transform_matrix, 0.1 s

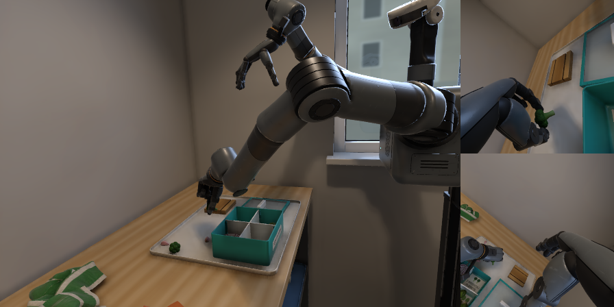R 504 52 477, 0 0 -100, 100 0 0, 96, tips 17 -13 122, 29 106 123, 6 107 125, -18 107 121. L 660 149 90, 29 3 -96, -61 77 -16, 16, tips 16 -23 123, 25 -66 125, 6 -44 66, -13 -41 59. Base. Camera 271 928 427, 35 -92 -19, -94 -35 -6
right matrix: -0.001 1.000 -0.001 0.504 1.000 0.001 0.000 0.052 0.000 -0.001 -1.000 0.477; gripper: 0.096; thumb: 0.017 -0.013 0.122; index: 0.029 0.106 0.123; middle: 0.006 0.107 0.125; ring: -0.018 0.107 0.121
left matrix: -0.734 -0.614 0.291 0.660 -0.635 0.772 0.027 0.149 -0.241 -0.165 -0.956 0.090; gripper: 0.016; thumb: 0.016 -0.023 0.123; index: 0.025 -0.066 0.125; middle: 0.006 -0.044 0.066; ring: -0.013 -0.041 0.059
base: 0.000 0.000 0.000

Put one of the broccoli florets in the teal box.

right matrix: 0.000 1.000 0.000 0.504 1.000 0.000 0.000 0.051 0.000 0.000 -1.000 0.477
left matrix: -0.755 -0.554 0.352 0.613 -0.594 0.804 -0.010 0.147 -0.277 -0.216 -0.936 0.103; gripper: 0.001; thumb: 0.017 -0.034 0.121; index: 0.024 -0.056 0.123; middle: 0.006 -0.045 0.065; ring: -0.013 -0.042 0.057
